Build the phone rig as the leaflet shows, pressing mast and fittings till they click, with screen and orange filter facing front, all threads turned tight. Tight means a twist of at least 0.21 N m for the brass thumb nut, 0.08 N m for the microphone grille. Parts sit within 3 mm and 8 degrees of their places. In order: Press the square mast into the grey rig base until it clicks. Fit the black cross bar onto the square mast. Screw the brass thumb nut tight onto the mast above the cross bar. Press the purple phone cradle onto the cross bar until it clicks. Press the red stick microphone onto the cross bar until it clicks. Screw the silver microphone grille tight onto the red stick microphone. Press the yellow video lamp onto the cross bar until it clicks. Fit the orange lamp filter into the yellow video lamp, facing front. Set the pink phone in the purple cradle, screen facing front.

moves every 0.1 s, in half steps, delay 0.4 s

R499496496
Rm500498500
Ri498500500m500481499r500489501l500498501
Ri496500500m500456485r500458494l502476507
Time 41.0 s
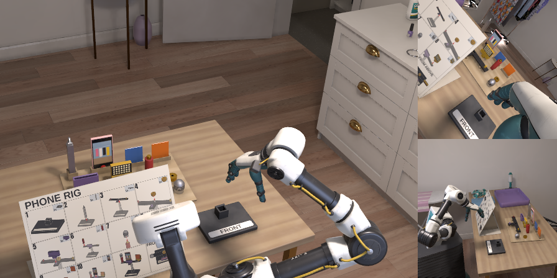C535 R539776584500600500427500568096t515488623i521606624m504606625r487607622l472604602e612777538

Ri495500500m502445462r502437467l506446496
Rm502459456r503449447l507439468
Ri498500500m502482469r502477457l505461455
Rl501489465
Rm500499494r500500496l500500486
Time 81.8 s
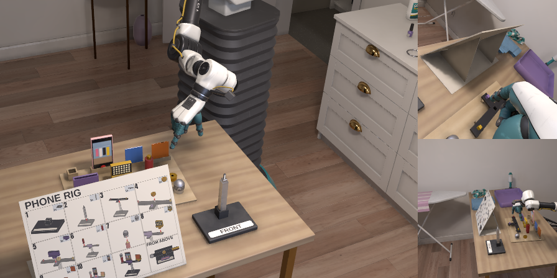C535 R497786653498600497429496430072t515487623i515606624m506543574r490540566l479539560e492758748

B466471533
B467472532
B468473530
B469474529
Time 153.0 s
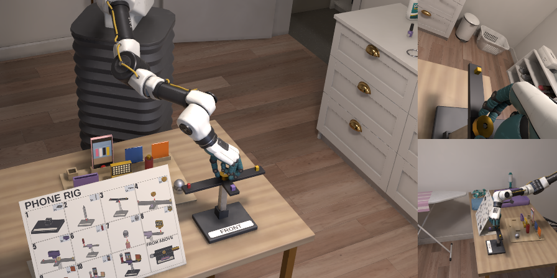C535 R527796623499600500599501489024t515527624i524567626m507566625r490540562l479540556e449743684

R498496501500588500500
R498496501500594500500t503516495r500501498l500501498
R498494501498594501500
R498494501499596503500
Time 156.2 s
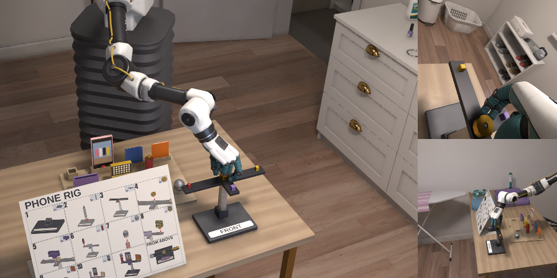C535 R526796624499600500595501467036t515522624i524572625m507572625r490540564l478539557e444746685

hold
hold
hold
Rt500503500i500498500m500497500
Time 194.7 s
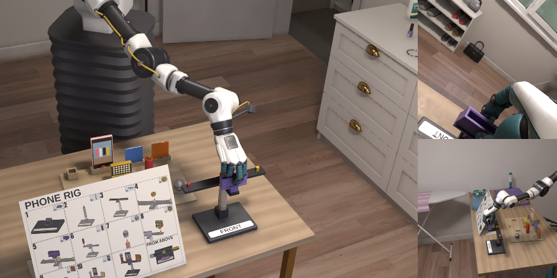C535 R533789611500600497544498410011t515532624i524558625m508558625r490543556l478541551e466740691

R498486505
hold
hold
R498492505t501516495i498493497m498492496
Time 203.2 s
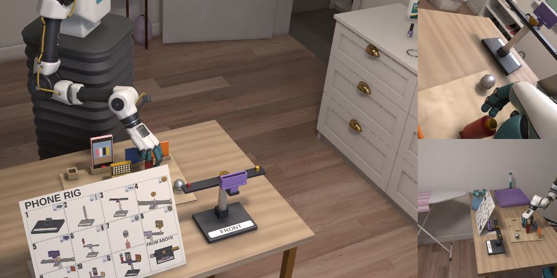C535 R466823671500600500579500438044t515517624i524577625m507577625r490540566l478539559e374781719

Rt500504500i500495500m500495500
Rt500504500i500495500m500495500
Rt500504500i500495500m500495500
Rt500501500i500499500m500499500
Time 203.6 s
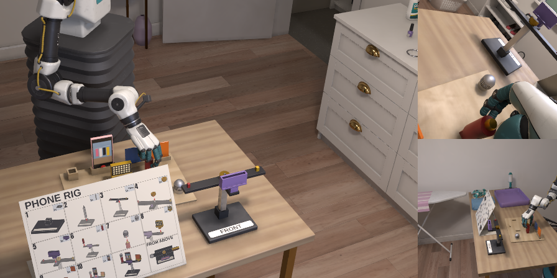C535 R466823671500600500579500438032t515523624i524570625m507570625r490540566l478539559e374781719

Rt500506499i499498499m500498499r500500499
Rt501511497i499496498m499496498r500500497l501501498
R501494502t501514496i499494498m499494497
R502474499t501512497r500500497l501501497
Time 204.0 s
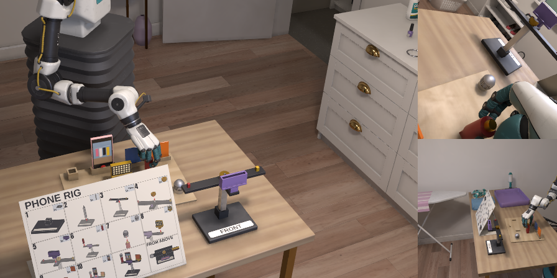C535 R466823671500600500579500438024t515525625i524565626m507565626r490540566l478539559e374781719

R506450493t501512497i499493498m500493497r500500497
R521428475m500493498l500500498
R533418458498498501500r500500497l500500498
R545418443
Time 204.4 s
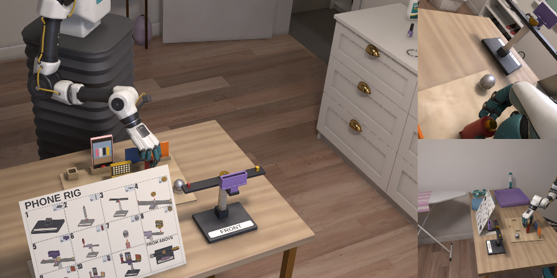C535 R466822671500600500579500438022t515527624i524564625m506564625r490540564l479540558e374781719

R550422434r500501497l500501498
R551426432
R550426434500498500500r500501498l500501498
R549424432
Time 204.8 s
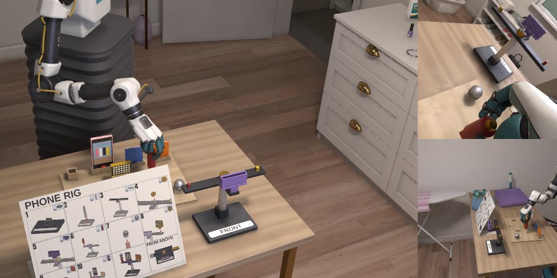C535 R469809666500600500579500439022t515527624i524564625m506564625r490540561l479540555e377779710

R549424432r500501498l500501498
R549428432
R549430426500498500500
R546442417
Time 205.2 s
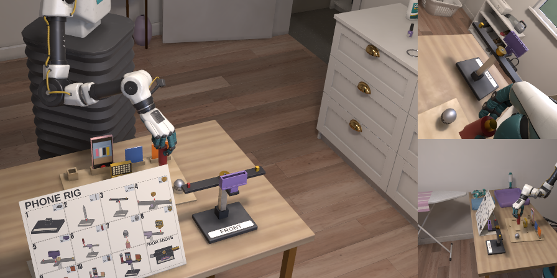C535 R480794651500600500580500439022t515527624i524564625m506564625r490541558l478541553e390773694

R542454412497498499500
R536466408497498499500
R530478414497498499500
R518500440497498499500
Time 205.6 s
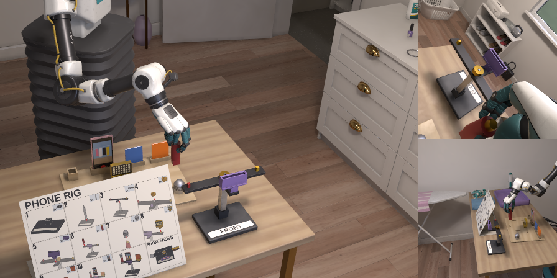C535 R490780636499600501580501440022t515527624i524564625m506564625r490542556l478542551e406764684

R510516469
R503516490
hold
R499496503
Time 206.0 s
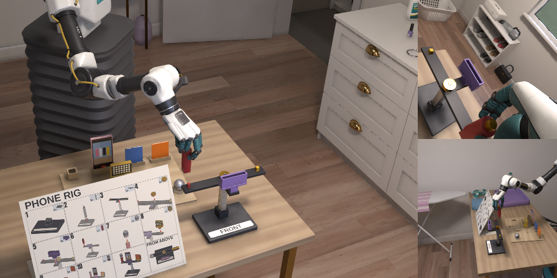C535 R498773617499600501581501442022t515527624i524564625m506564625r490542556l478542551e421752678

Rt500512497r499501500
R499498503
R498504501500496500500
R498510501500494500500
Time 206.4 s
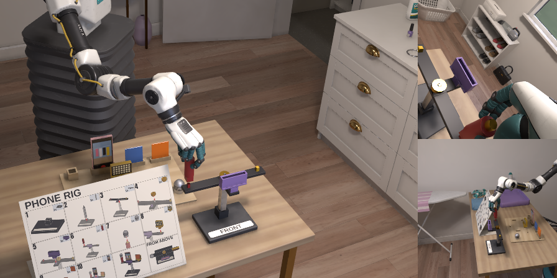C535 R500776612500600500582500442022t515527624i524564625m506564625r490542556l478542551e423750678

R496512501
R497514503499498498500
R499518503
R499520503
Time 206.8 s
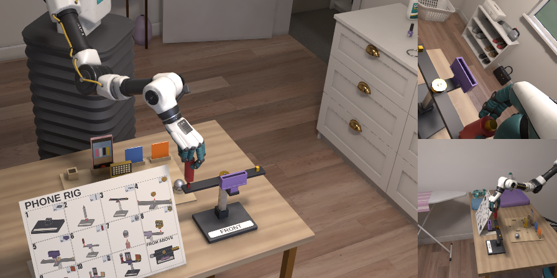C535 R500777612500600500582500443022t515527624i524564625m506564625r490543556l478542551e423750678

R499512503
hold
hold
R497500503t500515496i499492498m500492497
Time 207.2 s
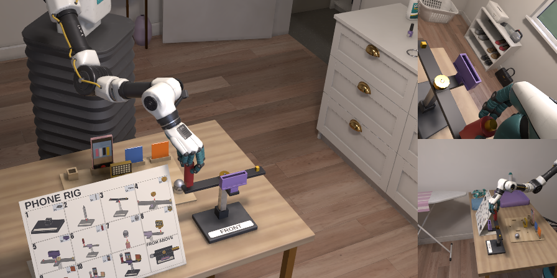C535 R500781612500600500583500445022t515527624i524564625m506564625r490543556l478542551e422751678

R499504503t502525491i498487496m500487494l500500501
R499510503t502530489i498485495m500485493
R500518504m499485493
R498524505l501500500
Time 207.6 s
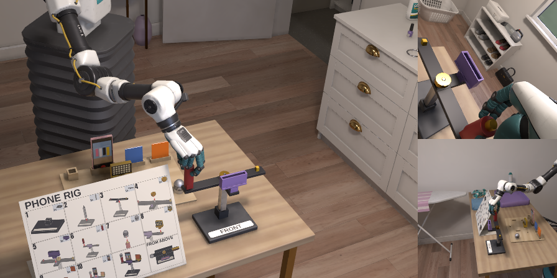C535 R500782612500600500583499445022t515527624i524564625m506564625r490543556l478542551e422751678

R498528505t503530489
hold
R498524505
R498512505
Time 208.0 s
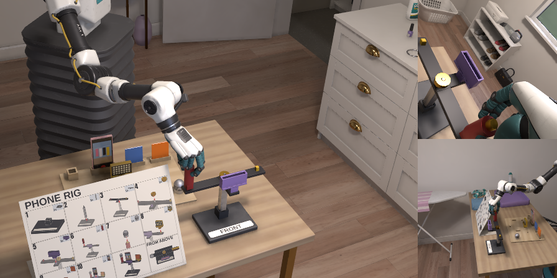C535 R500783611501600499583498445020t514528624i524563625m506564625r490543556l478542552e422751678

R498498505
R500492504
R498486505
R498486505
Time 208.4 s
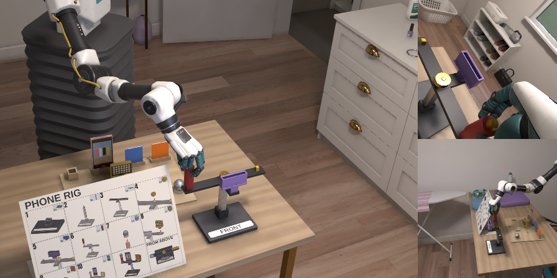C535 R500783611501600499583498445020t514528624i524563625m506564625r490543556l478542551e422751678

hold
hold
hold
R499492503t502515496i498492498m500492497
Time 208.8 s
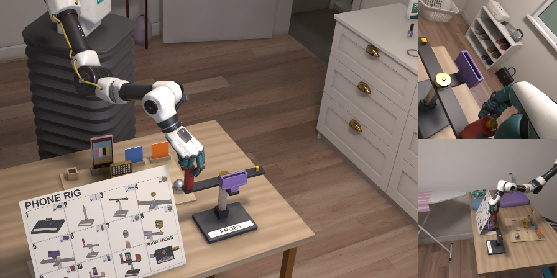C535 R500783612500600500583500445020t514529624i525563625m506564625r490543556l478542551e422751678

R499496503t500499500i500499500m500499500
Rt500498500i500502500m500502500
R499492503t500497500i500504500m500504500
R499474503t500491500i500510500m500510500r500499502l500499501
R498452505t501484500i500515500m500515500r500498504l501497503
R497424510500498500500t501489500m500511500r500499503l500499503
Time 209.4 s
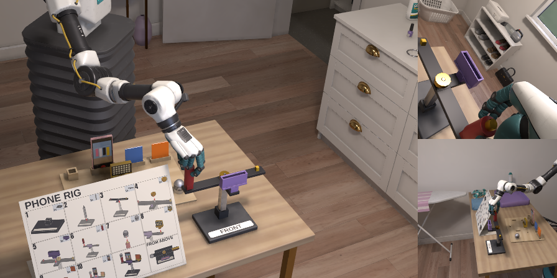C535 R500782611500600500583499445023t514527624i525564626m506565626r490543556l478542551e422751678

R495414521500494500500i499506500r500499507l501499505
R489434551500486500500l500499504
R485474580501478502500l501499504
R482518590501472502500t500501500r500500502l500500502
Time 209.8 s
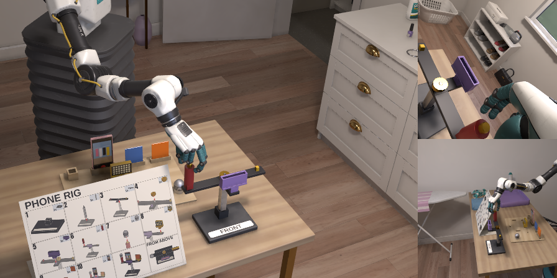C535 R500776612500600500583499445047t514515624i525577626m506578626r490541559l479540553e423750677

R482546590503472501500
R482560590503474501500l500500501
R484564589502474499500
R485568585502474499500
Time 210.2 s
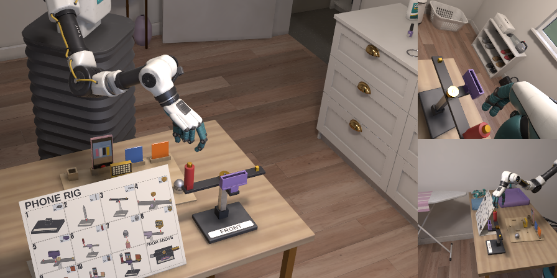C535 R498766623500600499589499455053t515513624i524580626m506580626r490541565l479539558e419751676

R486572578500476500500
R489582562500482500500
R492592546500486500500
R493596528
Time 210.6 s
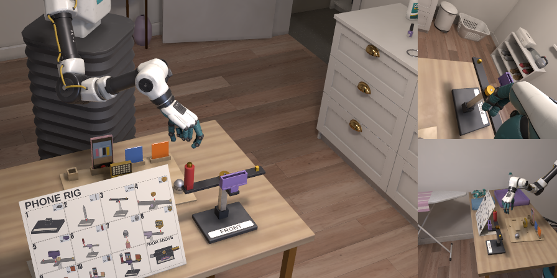C535 R495779641500600499596499473052t515513624i524580626m506580626r490541566l478539559e408761681

R497600516503496501500
R498596507
R499586503
R499566503
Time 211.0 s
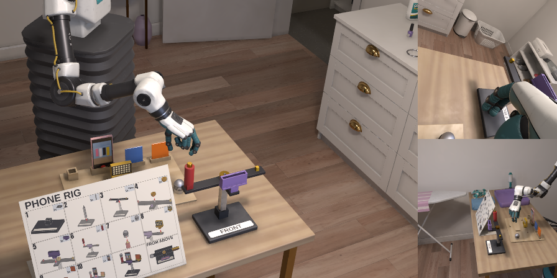C535 R493797653500600499599500485052t515513624i524580626m506580626r490541566l478539560e401769689

R501542502
R499520503
hold
hold
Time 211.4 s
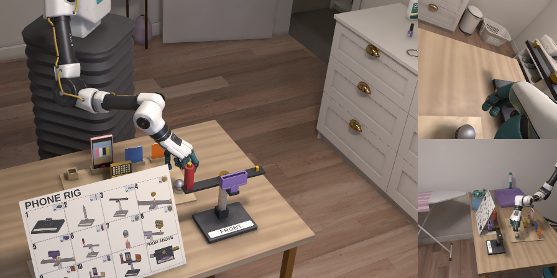C535 R492817654500600501599501486052t515513624i524580626m506580626r490541566l478539560e400773696

hold
hold
hold
hold
hold
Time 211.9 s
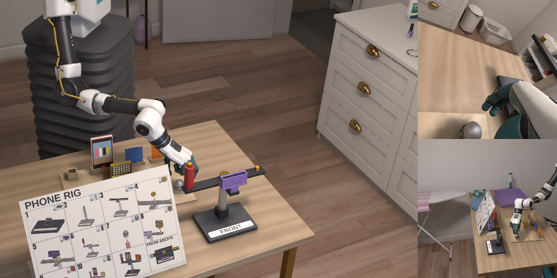C535 R492822654500600500599500486052t515513624i524580626m506580626r490541566l478539560e401774698

hold
R500512500
R500530500497500499500
R501542502
R499542503
R499536503
R499528503
R499514503
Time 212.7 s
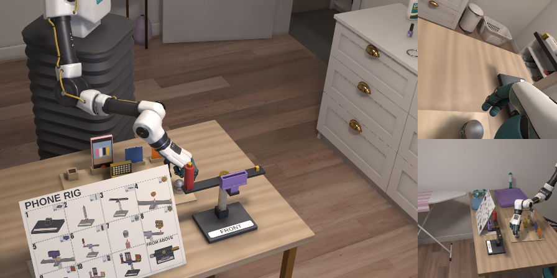C535 R492825653500600500599500486052t515513624i524580626m506580626r490541566l478539560e401774698

hold
hold
Rt500505500i500495500m501494500
hold
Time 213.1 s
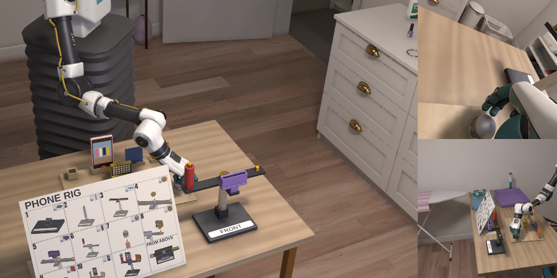C535 R492833653500600500599500486052t515513624i524580626m506580626r490541566l478539560e403775700

Rt500505500i500495500m500494500
Rt500504500i500494500m500494500
Rt500504500i500494500m500494500
Rt500504500i500494500m500494500
Rt500504500i500494500m500494500
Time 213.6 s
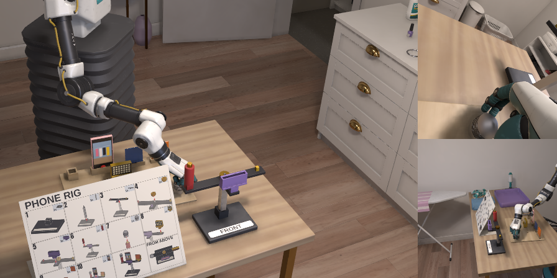C535 R492834653500600499599500486045t515517624i524577626m507576626r490541566l478539560e403775700

Rt500504500i500494500m500494500
Rt500502499i500498499m500498499
Rt501507499i499497499m500497498r500500499l501500499
Rt501513497i499496498m500496497r500500497l501500497
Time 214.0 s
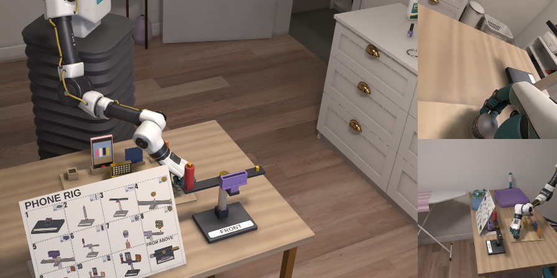C535 R492834653500600499599500486033t515521624i524570626m506569626r490541566l478539560e403775701

Rt501514497i499494499m500495498
R501494502t501514497m499494498r500500497l501500497
R501474502i499493498r500500497l501500498
R501448502l501500498
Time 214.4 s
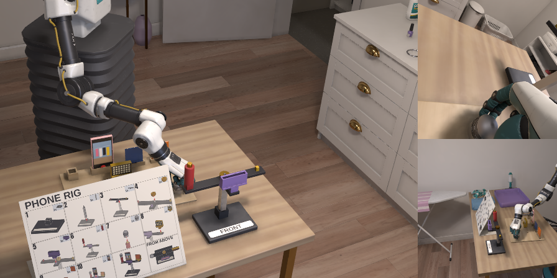C535 R492834653500600499599500486031t515521624i524567625m507567626r490541566l479539559e403775701

R498420501r500500497l500500498
R500400500
R501388497r500501497l500500498
R502388493501498502500
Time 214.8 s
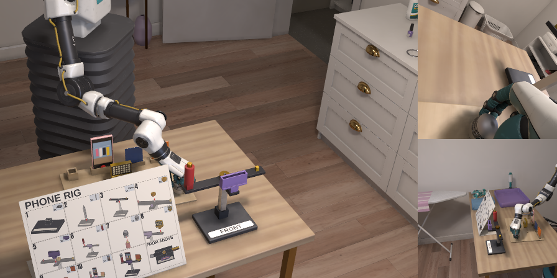C535 R492832653500600499599499486029t515523624i523567626m506567625r490540562l479539556e403775700

R504390482501496502500
R506392470500494500500r500501498l500501499
R510398458502490499500
R512404446503488501500
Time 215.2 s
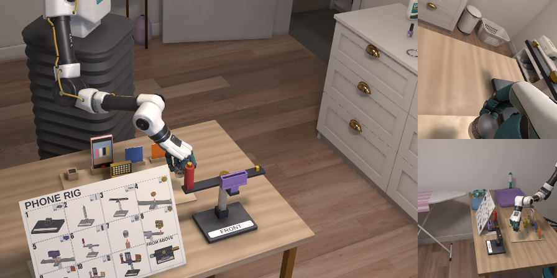C535 R492813653501600499599499486029t515523624i523567625m506567625r490540559l479539553e400773696

R513408438501486502500
R513412431500486500500t500513497r499501499l500501499
R513416431500486500500
R514416429500484500500
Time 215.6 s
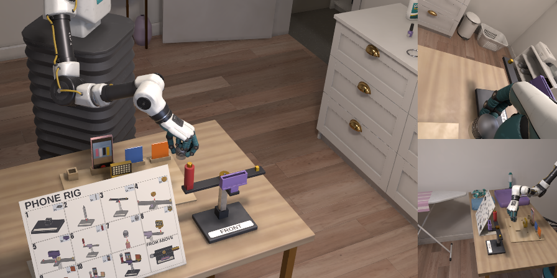C535 R494792647500600499600500491029t515523624i523567625m506567625r490542557l479540552e402765685

R513422427500484500500
R513430427500484500500
R511462438500486500500
R508498452497490499500
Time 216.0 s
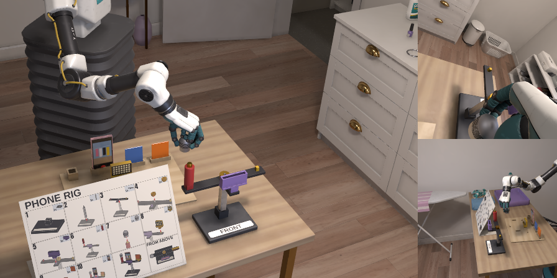C535 R497774632500600500600500501029t514523624i523567625m506567625r490542556l478541551e412752674

R504522464498492501500
R500530483
R500528500
R498518505
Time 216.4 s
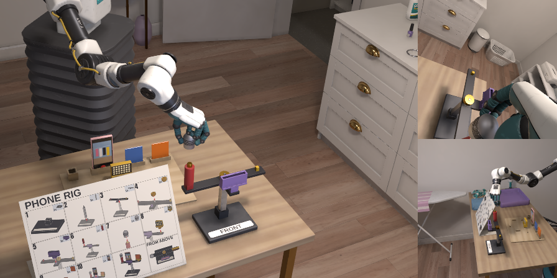C535 R500761617500600501599500512029t514523624i523567625m506567625r489543556l478541551e427734670

hold
R495496504
hold
hold
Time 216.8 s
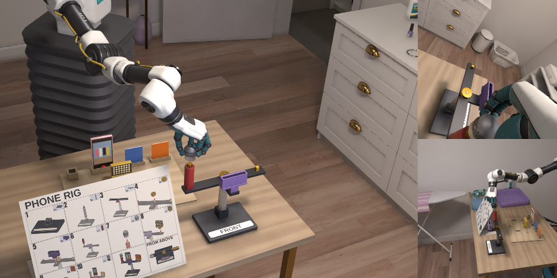C535 R501767611499600501599501516029t514523624i523567625m506567625r489543556l478541551e433727670

hold
hold
R496494508
hold
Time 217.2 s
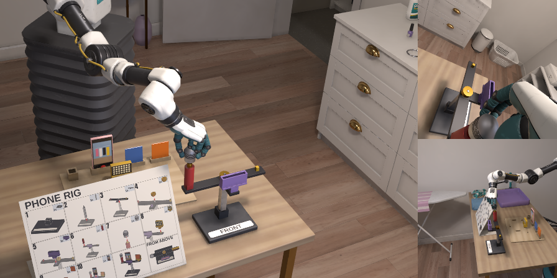C535 R500768611499600500599501516029t514523624i523567625m506567625r489543556l478541551e432728670

hold
R495504504499500498500
R495510504
R497514503
R500512504
R498510505
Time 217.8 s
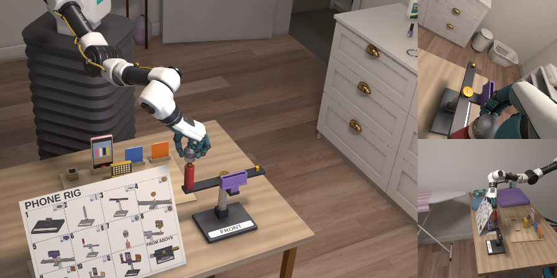C535 R500768612499600500599501516029t514523624i523567625m506567625r489543556l478541551e432728670

R498508505
hold
hold
hold
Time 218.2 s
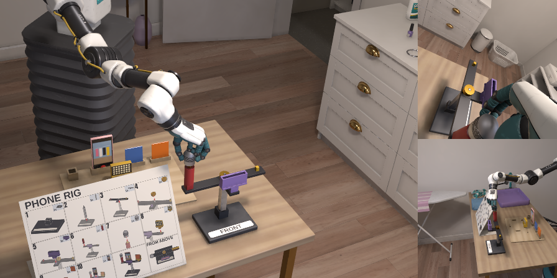C535 R500771611500600500599500516029t514523624i523567625m506567625r489543556l478541551e431730670

hold
hold
R496498506
hold
Rt502513498r500501500l500501500
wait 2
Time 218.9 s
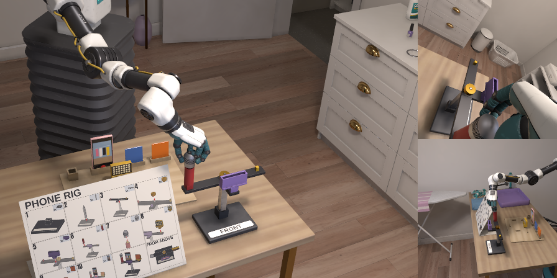C535 R500773611500600500599500516029t514523624i523567625m506567625r489543556l478541551e431730670

R495498504500524500500
R495498504500550500500
R495498504500570500500
R497498503500584500500
R497498503500590500500
R497498503500596500500
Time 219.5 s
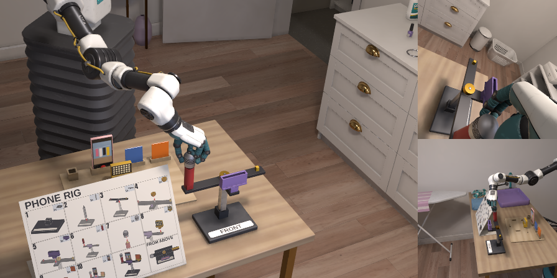C535 R500773611500600500600500510029t514523624i523567625m506567625r490543556l478542551e429733670

R497498503498596501500
R497498503498598501500
R497498503500598500500
R496498501500598500500
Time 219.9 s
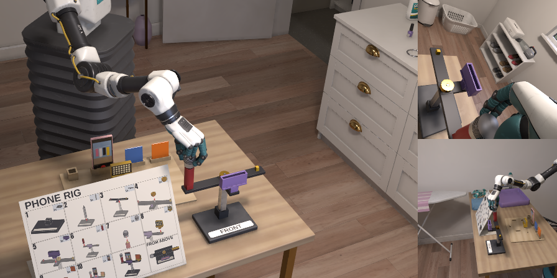C535 R500773611500600500589500455029t514524624i523568625m506568625r490543556l478542551e423747675

R494498502499594503500
R495498504499592503500
R495498504498582501500
R497498503498568501500
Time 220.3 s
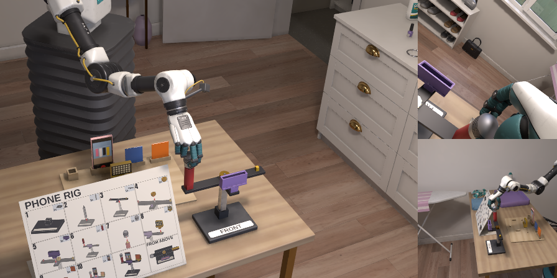C535 R500773611501600501539500408029t515524624i524568625m506567625r490543556l478542551e432750684

R496498501499552503500
R495498504501532502500
R495498504
hold
